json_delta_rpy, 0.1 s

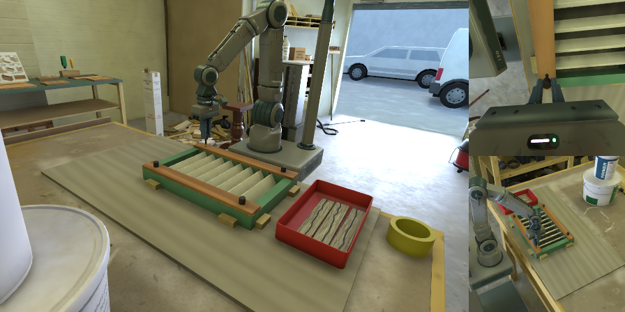R 337 -114 114, 0 0 -100, 100 0 0, 16. Base. Camera 1097 546 463, -76 -52 -40, -58 81 4

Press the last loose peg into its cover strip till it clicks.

{"arm": {"grip": 0.00}}
